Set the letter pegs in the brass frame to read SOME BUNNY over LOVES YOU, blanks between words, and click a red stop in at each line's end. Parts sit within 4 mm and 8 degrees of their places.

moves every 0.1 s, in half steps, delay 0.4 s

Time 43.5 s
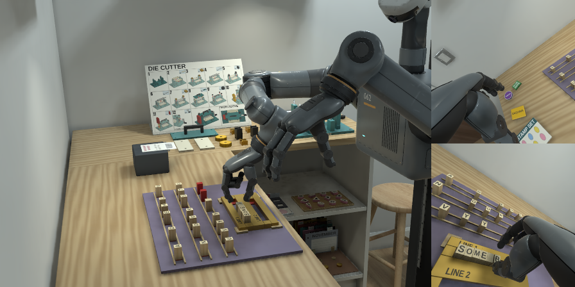C518 R511643569498600498400498507013t516526624i525567625m506544575r487540566e530588657 L536586474500600500596500528096t517513622i529394623m506393625r482393621e630591458

R486502407
R486502411498500499500 L499498502
R486502423 L499500502
R489502438
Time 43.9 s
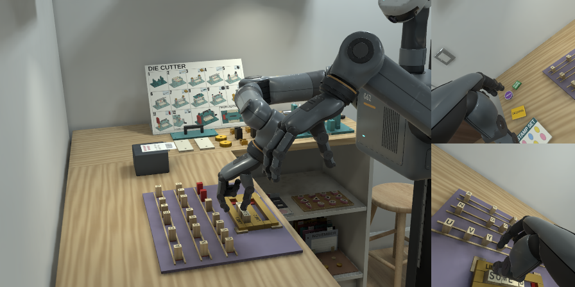C518 R508642550500600500400500507013t516526624i525567625m506544575r487540567e526589638 L536586473500600500596500528096t517513622i529394623m506393625r482393621e630591458

R491502456
R495502472
R499502486500500500500
hold
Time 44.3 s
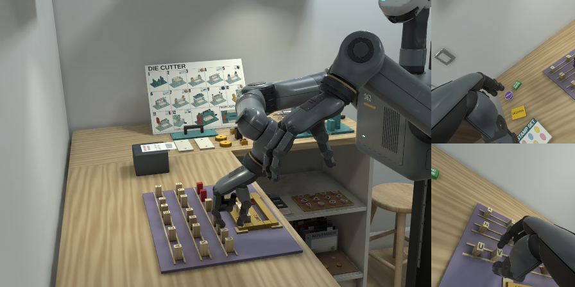C518 R505642530500600500400501508013t516526624i525567625m506544575r487540567e528590619 L536586473501600500596499528096t517513622i529394623m506393625r482393621e630591458

hold
hold
R499510502
R498522499498500499500t501504500i500498500
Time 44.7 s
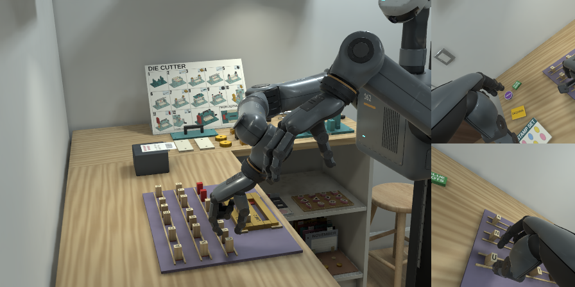C518 R504643523500600500400500508013t516526624i525567625m506544575r487540567e530589612 L536586473500600500596500528096t517513622i529394623m506393625r482393621e630591458

R500526500t501506500i500496500 L501500498
R500522500t500506500
R500512500t500505500i500496500
R500506500t500505500i500496500
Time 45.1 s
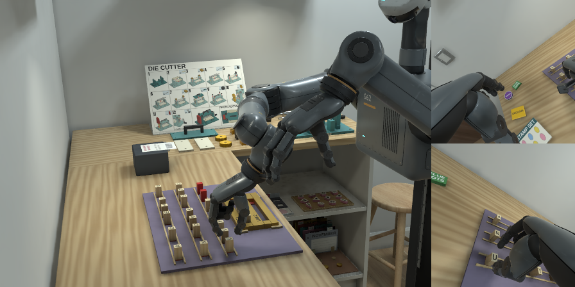C518 R504644523500600499400500508013t516526624i525567625m506544575r487540567e530590612 L536586473500600500596500528096t517513622i529394623m506393625r482393621e630591458

R500504500t500501500i500498500
Rt501504499i500497499m500500499r500500499
Rt501505498i500496498m500500497r500500497
Rt501507498i500494498
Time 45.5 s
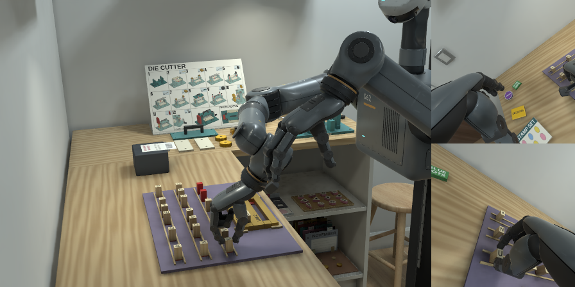C518 R504648523501600499400501508005t517532624i525563625m506544575r487540567e531592612 L536586473500600500596500528096t517513622i529394623m506393625r482393621e630591458

R500496500m500500497r500500497
R500476500m500500497r500500497
R501454505m500500497r500500497e495484509
R504444530e488486532
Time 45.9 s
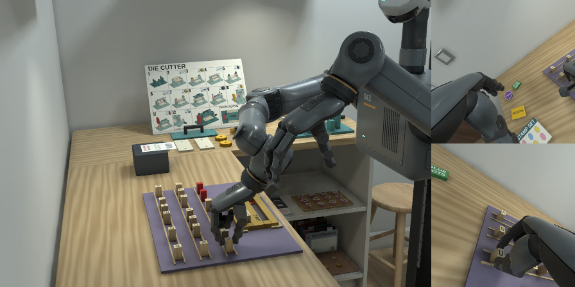C518 R504649523501600499400501508003t517533624i525562625m506544573r487540565e531592612 L536586473500600500596500528096t517513622i529394623m506393625r482393621e630591458

R508450558499500502500m500500498r500501498e481482561 L501498503
R510470584e481490581 L500498504
R513492602
R515502607
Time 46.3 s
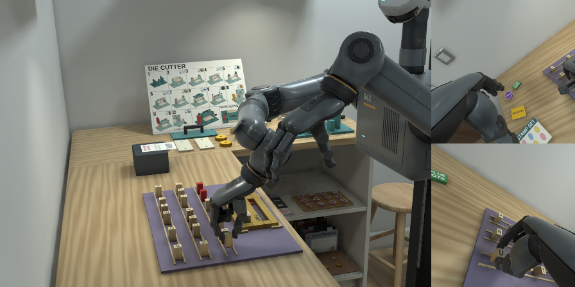C518 R504644523501600499400501508003t516533624i525562625m506544569r487540561e530590612 L536586473500600500596500528096t517513622i529394623m506393625r482393621e630591458

R516502606
R516502606502500501500
R516502601
R513504590500500500500
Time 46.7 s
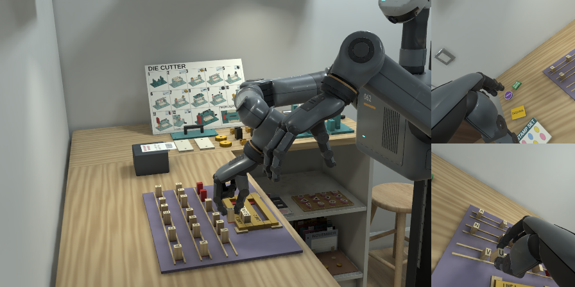C518 R506637540499600498400500508003t516533624i525562625m506544568r487541559e526588629 L536586473500600500596500528096t517513622i529394623m506393625r482393621e630591458

R510504575
R508502555
R505500535502500501500 L501500498
R502500517
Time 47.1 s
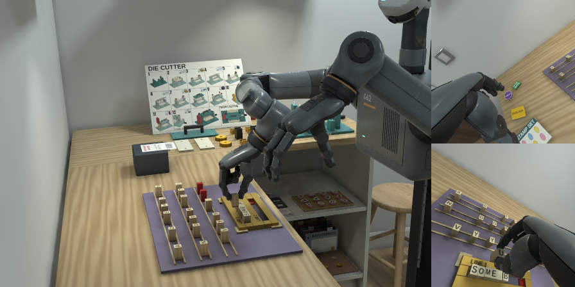C518 R509637563498600498400499507003t516533624i525562625m506544567r487541559e528586652 L536586473500600500596500528096t517513622i529394623m506393625r482393621e630591458

hold
hold
hold
hold
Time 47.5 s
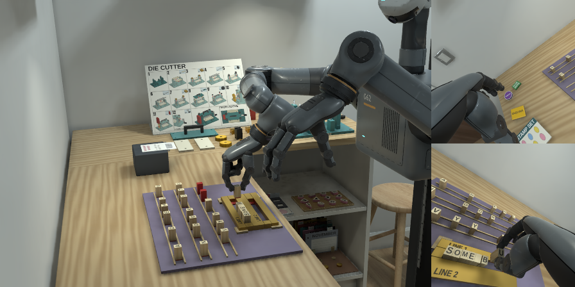C518 R511638575498600497400498507003t516533624i525562625m506544567r487541559e532585665 L536586474500600500596500528096t517513622i529394623m506393625r482393621e630591458

R503518499499502502500e500518496
R503536499498504503500 L499500502
R503540499
R501534498
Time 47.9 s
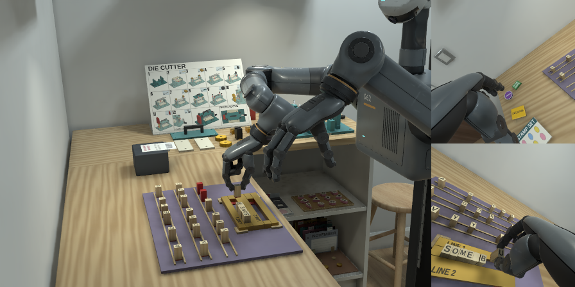C518 R511638576498600498400498507003t516533624i525562625m506544567r487541559e532585665 L536586473500600500596500528096t517513622i529394623m506393625r482393621e630591458

R502526497
R502520497t502504499i500496499
R501514498t501501500i500499500
R500510500500502500500t500499500i500501500
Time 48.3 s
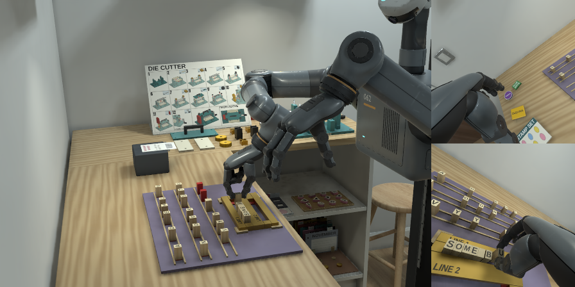C518 R511645576497600497400497509003t516533624i525562625m506544567r487541559e532588664 L536586474501600500596499528096t517513622i529394623m506393625r482393621e630591458

Ri500501500
Rt500498500i500502500
Rt500497500i500502500
R500500500t500496500i500503500
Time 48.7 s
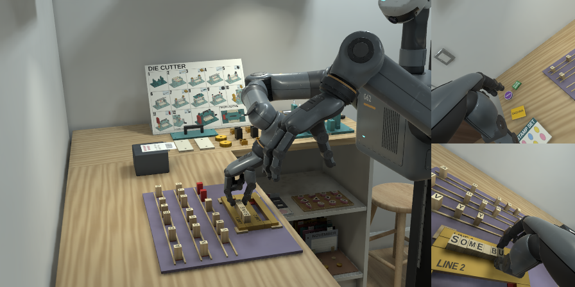C518 R511649575497600497400497509004t517533624i525562625m506544567r487541559e532591664 L536586473500600500596500528096t517513622i529394623m506393625r482393621e630591458

Rt500495500m500500503r500499503
R501500498i500501500m500500505r500499505 L501500498
Rm500500505r500499505
R500496500m500500504r500500504
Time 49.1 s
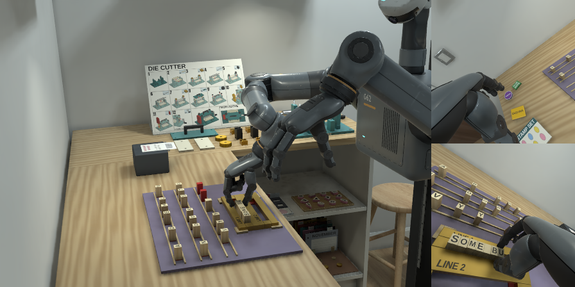C518 R511649575497600497401497510008t516530624i525565625m506544567r487541559e532591663 L536586473500600500596500528096t517513622i529394623m506393625r482393621e630591458

R498474499
R496454491
R485462462m500500501r500500501
R471478426501498498500
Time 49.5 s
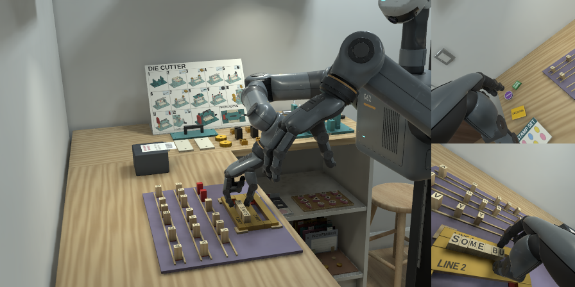C518 R511649575497600497401497510012t516526624i525566625m506543573r487540565e532591663 L536586473500600500596500528096t517513622i529394623m506393625r482393621e630591458

R462494405
R460502397501498498500
R460504397
R460504397500498500500
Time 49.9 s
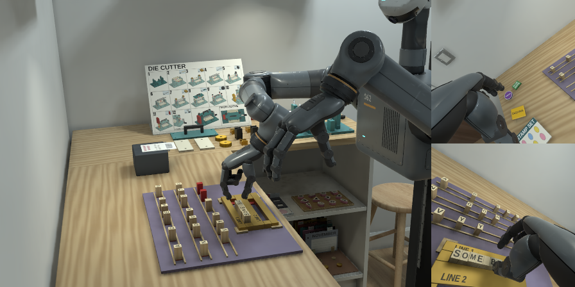C518 R509642569497600497401497510012t516526624i525566625m506543575r487540566e530588660 L536586474500600500596500528096t517513622i529394623m506393625r482393621e630591458

R459504398500498500500 L501498503
R460504401500500500500e514506400
R464504410498500499500e520508405
R470502423498498499500
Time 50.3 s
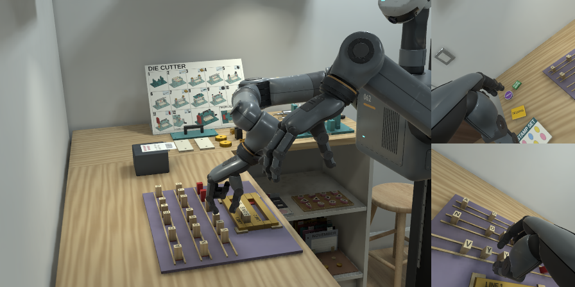C518 R500642547499600499400499509012t516526624i525566625m506543575r487540567e526590638 L536586473500600500596500528096t517513622i529394623m506393625r482393621e630591458

R476502445500498500500
R485500466
R493500484
hold
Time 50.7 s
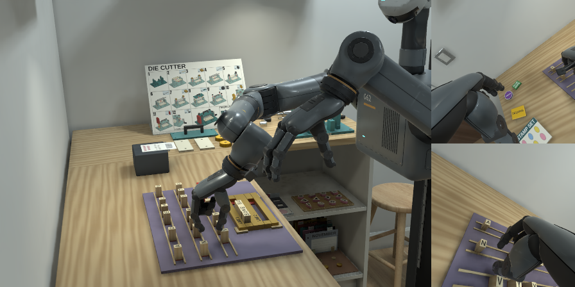C518 R492643526500600499400500508012t516526624i525566625m506543575r487540567e529590616 L536586473500600500596500528096t517513622i529394623m506393625r482393621e630591458

hold
R500500500
R500502500
R498512499 L501500498
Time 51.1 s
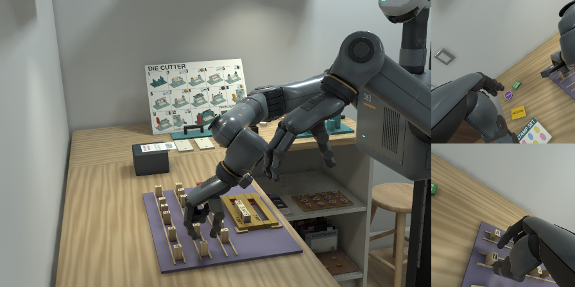C518 R490643520500600500400500508012t516526624i525566625m506543575r487540567e532589606 L536586473500600500596500528096t517513622i529394623m506393625r482393621e630591458

R498522499498500499500t501503500i500497500
R500524500t501506500i500495500
R500520500i499495500
R500516500t500505500i500495500
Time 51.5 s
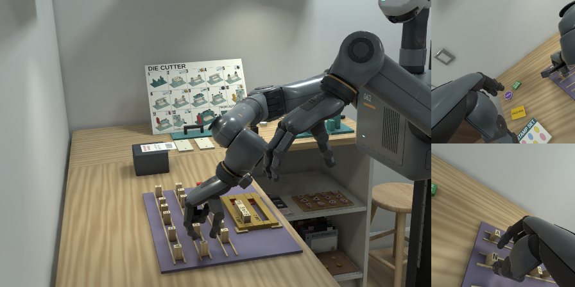C518 R489643520500600499400500507012t516526624i525566625m506543575r487540567e532589607 L536586473500600500596500528096t517513622i529394623m506393625r482393621e630591458

R500510500t500505500i500495500
Rt500503499i500497499
Rt501505498i500495498m500500497r500500497
hold
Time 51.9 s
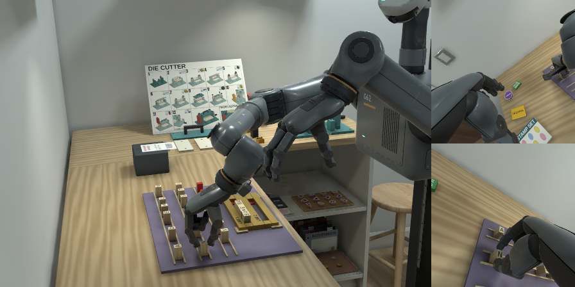C518 R489648519501600499400501507005t517531624i525562625m506543575r487540567e533592606 L536586473500600500596500528096t517513622i529394623m506393625r482393621e630591458

Rt501507498i499493498m500500497r500500497
R499496502t501507499m500500497r500500497
R501476503
R502454504m500500497r500500497
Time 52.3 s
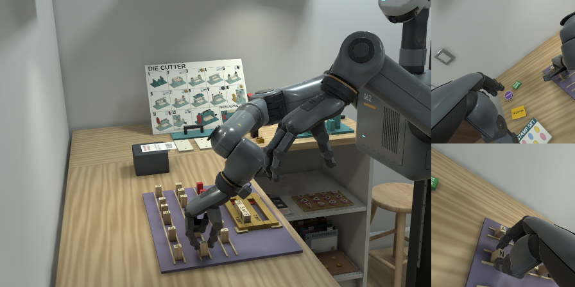C518 R489649519501600499400501507004t517532623i525561625m506543573r487540565e533592606 L536586473500600500596500528096t517513622i529394623m506393625r482393621e630591458

R509446524
R517448551 L499500502
R525468577m500501499r500501499e475496580
R531490594e478510598
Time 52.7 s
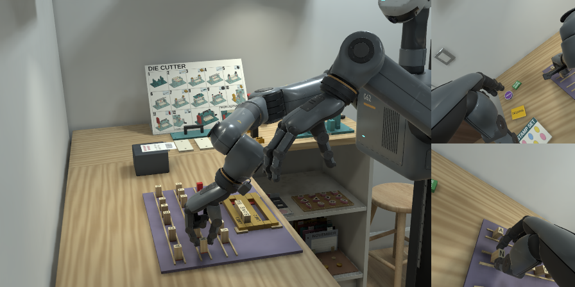C518 R489646520500600499400501508003t516532624i525560625m506544570r487540562e533591607 L536586473500600500596500528096t517513622i529394623m506393625r482393621e630591458

R534500602
R535502603
R536502599
R537502597 L503498499
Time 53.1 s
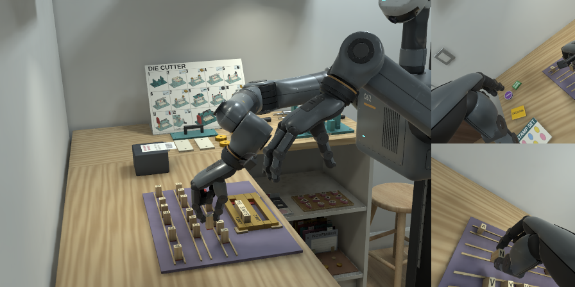C518 R493637532500600498400500507003t516533624i525561625m506544568r487541560e528588618 L536587473500600500596500528096t517513622i529394623m506393625r482393621e630591458

R536504599
R534502598500498500500
R530502584
R525502569
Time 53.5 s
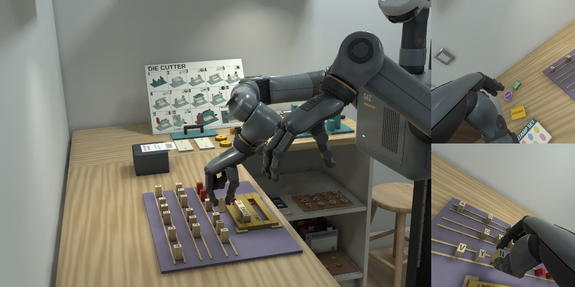C518 R501637554500600498400500507004t516533624i525561625m506544567r487541559e526588640 L536586473500600500596500528096t517513622i529394623m506393625r482393621e630591458

R518502549
R512500532
hold
R501500505
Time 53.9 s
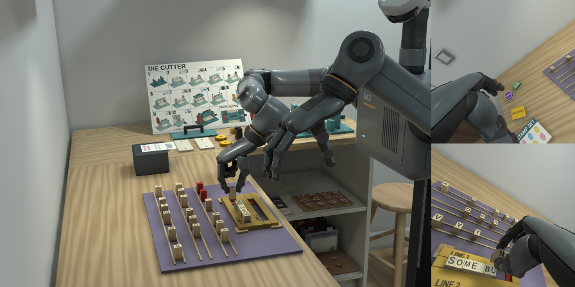C518 R508637573500600497400500506004t516533624i525561625m506544567r487541559e531586661 L536586473500600500596500528096t517513622i529394623m506393625r482393621e630591458

R500500500t503506498
hold
hold
hold
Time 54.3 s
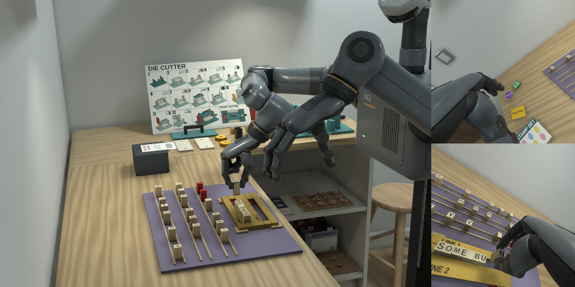C518 R510638579500600498400500506004t516533624i525561625m506544567r487541559e534585669 L536586473500600500596500528096t517513622i529394623m506393625r482393621e630591458

R499520502500498500500 L499500502
R499538502500496500500
R500540500499496502500
R501534498
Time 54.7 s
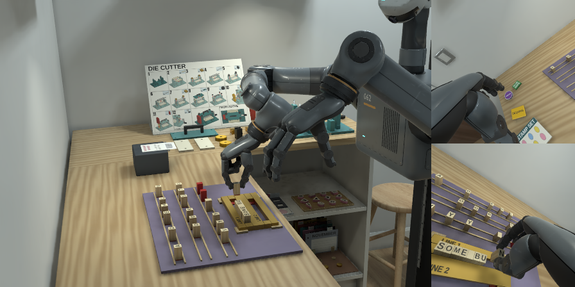C518 R510638579500600498400500507004t517532624i525561625m506544567r487541559e534585668 L536586473500600500596500528096t517513622i529394623m506393625r482393621e630591458

R502526497
R502520497t501505499i500495498
R501514498t500502500i500498500
R500510500t500499500i500501500
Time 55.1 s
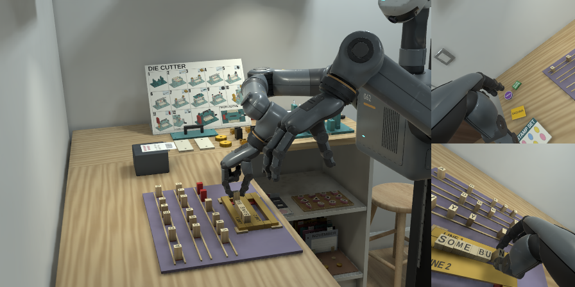C518 R510645579500600498400500504004t518532624i525561625m506544567r487541559e534587669 L536586473500600500596500528096t517513622i529394623m506393625r482393621e630591458

Rt500499500i500501500
Rt500498500i500502500
Rt500498500i500502500
R500500500t500495500i500505500m500500501r500500501
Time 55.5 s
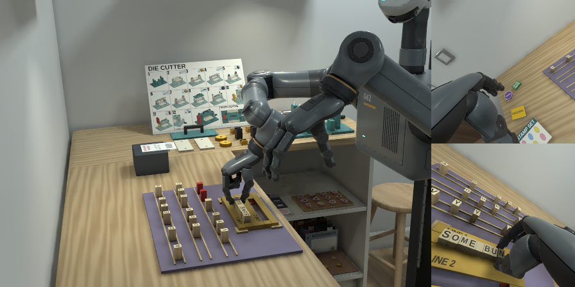C518 R510649579499600498400500504005t517532624i525561625m506544567r487541559e534590668 L536586473500600500596500528096t517513622i529394623m506393625r482393621e630591458

R501500498t500496500m500499504r500499504 L501500498
Ri500502500m500500505r500499505
R500496500m500500505r500499505
R500478500e501500498
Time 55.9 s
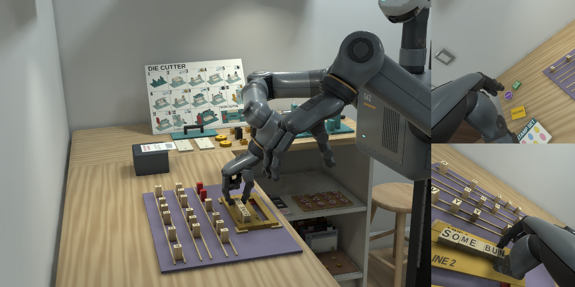C518 R510649579499600498400500504008t517529624i525564625m506544567r487541559e534590668 L536586473500600500596500528096t517513622i529394623m506393625r482393621e630591458

R494460503m500500502r500500502
R470462515
R443472527501500498500m500500501
R423488539 L499500502
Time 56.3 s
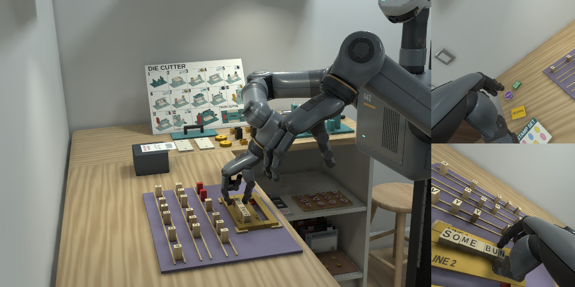C518 R510648578499600498400500504013t517526624i525567625m506544573r487540565e534590668 L536586473500600500596500528096t517513622i529394623m506393625r482393621e630591458

R412498544500502500500
R409504547 L499500502
R410504545502502501500
R408502544
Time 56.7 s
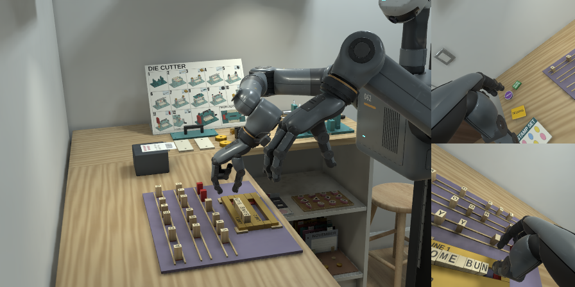C518 R502641582500600498400500504013t517526624i525567625m506544575r487540566e535587671 L536586473500600500596500528096t517513622i529394623m506393625r482393621e630591458

R409502542500500500500
R412504542
R416504542500502500500
R426502536
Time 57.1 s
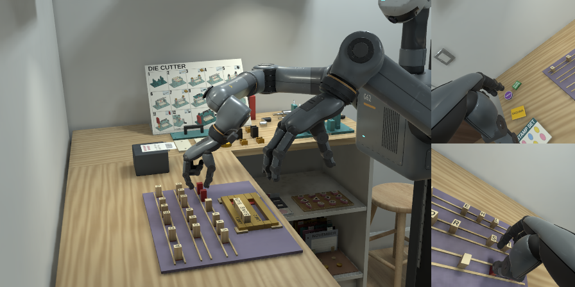C518 R482642592500600499400500506013t517526624i525567625m506544575r487540566e538586675 L536586473500600500596500528096t517513622i529394623m506393625r482393621e630591458

R439500530
R458500522502502501500
R471500514
R485500505
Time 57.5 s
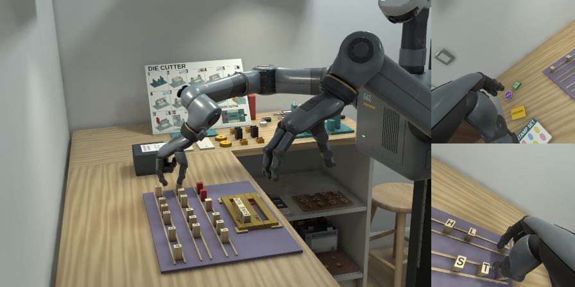C518 R462643602501600499400501506013t517526624i525567625m506544575r487540566e538586675 L536586473500600500596500528096t517513622i529394623m506393625r482393621e630591458

hold
R502500501
hold
R500502500
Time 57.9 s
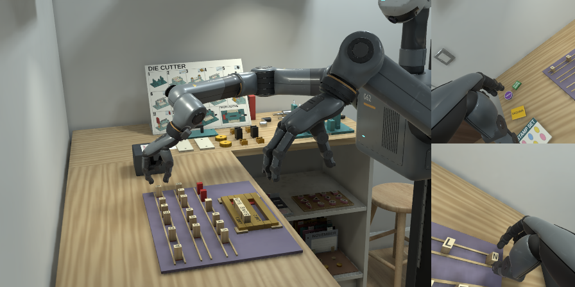C518 R454643606501600500400501507013t517526624i525567625m506544575r487540566e536587672 L536586473500600500596500528096t517513622i529394623m506393625r482393621e630591458

R500512500497500501500
R501524503t500504500i500496500
R502526504499502502500t500506500i500494500
R502522501i500493500
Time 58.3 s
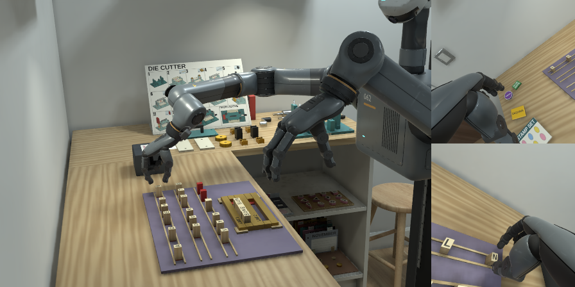C518 R454643606501600500400501507013t517526624i525567625m506544575r487540566e536587672 L536586473500600500596500528096t517513622i529394623m506393625r482393621e630591458

R500514500t500505500i500493500
R500508500t500501499i500497499
Rt500505498i499494497m500500499r500500499
Rt501506498m500500497r500500497
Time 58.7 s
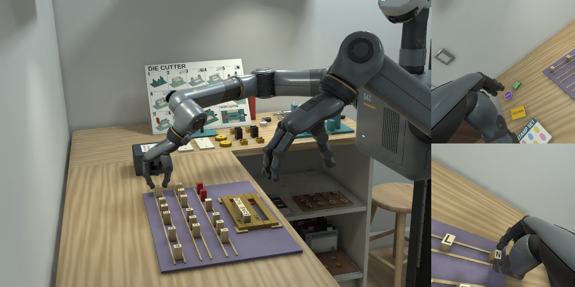C518 R454648606500600499400500508007t517530624i525562625m506544575r487540566e536589673 L536586473500600500596500528096t517513622i529394623m506393625r482393621e630591458

hold
Rm500500497r500500497
Rm500500497r500500497
Rm500500497
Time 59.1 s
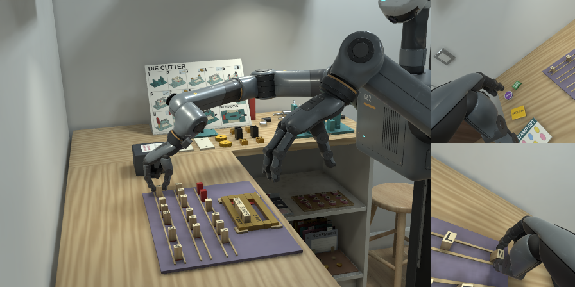C518 R454649606500600499400500508004t516531623i525560625m506544574r487540566e536589673 L536586473500600500596500528096t517513622i529394623m506393625r482393621e630591458

R500488500
R500466500m500500498r500501499
R512450495
R533444487
